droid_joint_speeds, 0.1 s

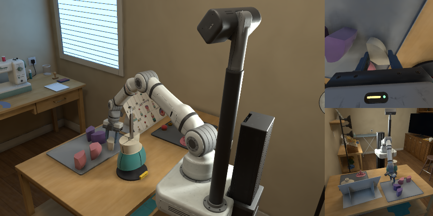R joints 18 63 71 14 48 48, 701 -164 64, 3 18 -98, -97 -24 -7, 48. Torso joints 599. Base. Camera -305 964 977, 46 -78 -42, -86 -52 4

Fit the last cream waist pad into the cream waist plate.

[0.03, -0.49, 0.39, -0.01, 0.09, 0.08, 0.62, 0.000, 0.000, 0.000, 0.00]
